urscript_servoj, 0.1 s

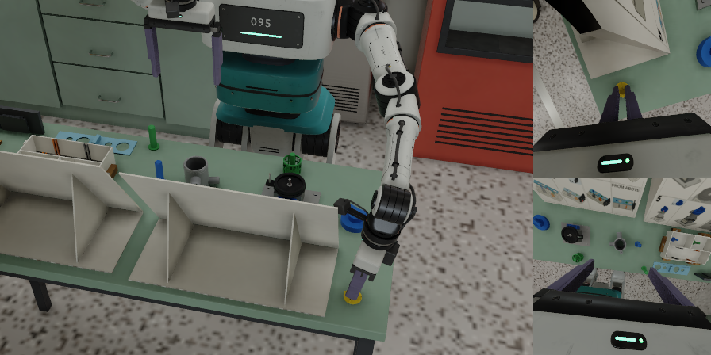R joints 127 34 -88 105 -54 102 -104, 350 -121 306, 0 0 -100, 0 -100 0, 128. L joints 89 21 -108 23 116 -84 -100, 635 307 26, -3 -17 -98, -99 17 0, 14. Torso joints 322. Base. Camera 1534 313 1085, -74 -16 -65, -22 98 1
servoj([2.2182, 0.5932, -1.5444, 1.8383, -0.9377, 1.7876, -1.8173]) # right
rq_move(0) # right
servoj([1.5534, 0.3730, -1.8771, 0.4009, 2.0294, -1.4691, -1.7514]) # left
rq_move(227) # left
set_torso([0.322])
set_base([0.000, 0.000, 0.0000])

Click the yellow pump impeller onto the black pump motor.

servoj([1.5656, 0.3790, -1.8746, 0.4147, 2.0243, -1.4774, -1.7425]) # left
rq_move(255) # left
set_base([0.000, 0.000, 0.0002])
